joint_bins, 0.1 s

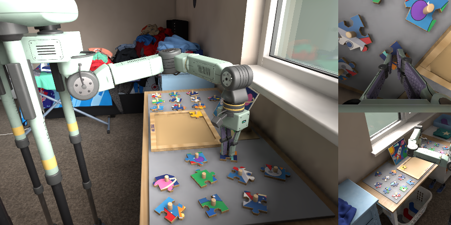R joints -21 97 89 92 83 90 79, 723 -232 38, 0 0 -100, -50 86 0, 9. Torso joints 552. Base. Camera 472 -826 452, 9 91 -41, 99 -11 -3

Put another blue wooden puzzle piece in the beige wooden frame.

128 129 128 128 128 128 128 14 128 128 128 128
